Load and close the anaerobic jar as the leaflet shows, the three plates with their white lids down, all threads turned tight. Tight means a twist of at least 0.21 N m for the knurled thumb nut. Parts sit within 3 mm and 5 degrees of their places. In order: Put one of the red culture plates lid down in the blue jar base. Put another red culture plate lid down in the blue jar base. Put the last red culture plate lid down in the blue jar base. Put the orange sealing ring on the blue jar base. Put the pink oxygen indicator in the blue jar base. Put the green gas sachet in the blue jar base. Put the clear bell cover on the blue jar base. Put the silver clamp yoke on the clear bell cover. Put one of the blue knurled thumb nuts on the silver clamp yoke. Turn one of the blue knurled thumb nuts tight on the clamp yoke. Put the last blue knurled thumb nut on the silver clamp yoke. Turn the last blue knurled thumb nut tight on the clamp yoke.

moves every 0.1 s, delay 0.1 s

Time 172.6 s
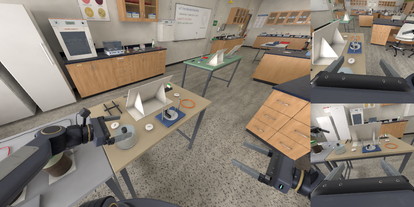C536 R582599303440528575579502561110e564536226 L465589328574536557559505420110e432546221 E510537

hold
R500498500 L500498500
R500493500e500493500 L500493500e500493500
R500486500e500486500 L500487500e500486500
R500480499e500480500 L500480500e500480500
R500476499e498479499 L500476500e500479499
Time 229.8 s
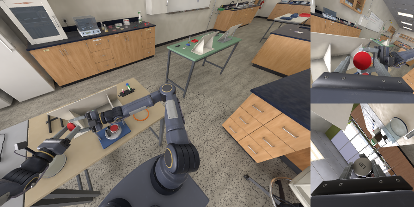C548 R391620315407498464518583447055e518603360 L393619315518516597595472487066e394547212 E463549

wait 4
R501500499500500500523
hold
hold
hold
R501499499
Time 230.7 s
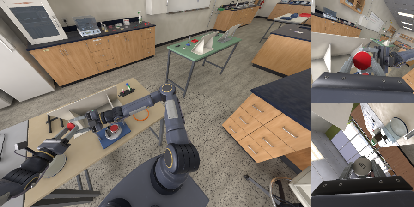C548 R391620315407498464518583447062e518603360 L394619315518516597595472487055e394547212 E463549

hold
hold
hold
R505503506501500500497
R511507514504499499491 L501499499
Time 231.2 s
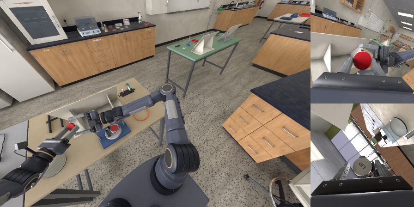C548 R391620315407498464518583447078e518603360 L394619315518516597595472487055e394547212 E463549

R524509523513498499500 L502499497497500501500
R535509526522496498494 L504502496494500502500
R546508528531495497500 L513511504486499504500
R551506526536494496494 L521522514479498505500
R554506525539494496500 L528531523473497507500
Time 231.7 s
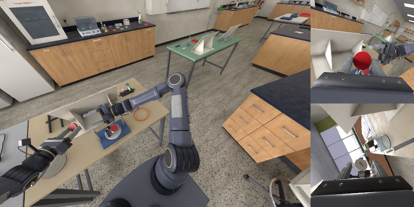C548 R407624327409515461524595480058e528582355 L397622316517530594596474491055e398544212 E463549

R553508525538493496495 L530536527471496507500
R550511524537493496500 L531537528471496507500
R548515524535494496495e525475475 L530536526472497506500
R548521524535494496500 L530535525472498507500e517503560
R548528525536494496495 L530535526472497507500
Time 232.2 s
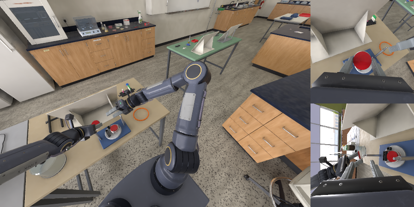C548 R433630340415544471529585544048e542560339 L411641329506572569599485507055e401543230 E463549

R548534525536494497500 L530536525473497507500
R547538525535494497495 L526536521476497507500
R545539524533494496500 L518531514483498505500
R543538523532494496500 L509523506491499502500
R540540522531495496500 L502515501
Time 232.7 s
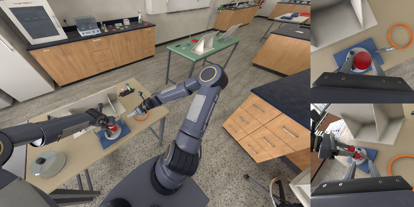C549 R457649353420560496526541587038e556560334 L424658340495593535599500514055e409552260 E463549

R536543521530495497500 L500508499499500500500
R524540517524496498500 L500503499
R512535513516498498497
R503525507509499499500
R499512502
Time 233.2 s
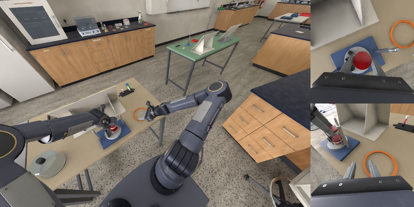C548 R470669363423561516521501598038e574582338 L424662341495594533599500514055e410555264 E463549

hold
hold
hold
hold
hold
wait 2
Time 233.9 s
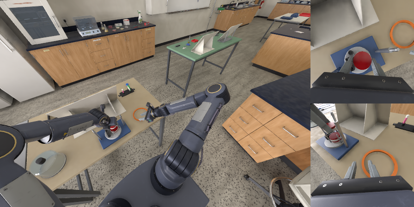C548 R470671363423561517521500598035e575587339 L424662341495594533599500514055e410555264 E463549

R498499498 L499499498
hold
L499499498
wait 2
L500500499
L500502498501500501500
L500504498
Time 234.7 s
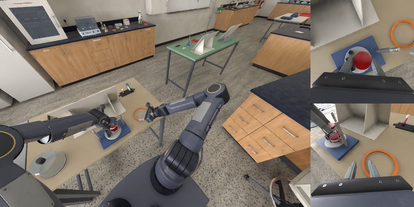C548 R469671363423561516521500598035e575587339 L424662340495594533599500514055e410555264 E463549

L500504498
L500504498
L500504498
L500505499
L500505499
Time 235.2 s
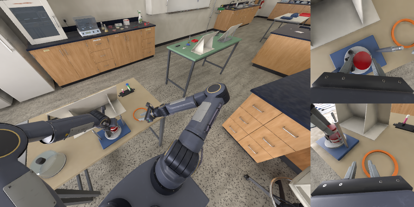C548 R469671363423561516521500598035e575587339 L424664340494594534599501514055e411555265 E463549

L500505499
L500505498
L500505498
L500505499
L500505499
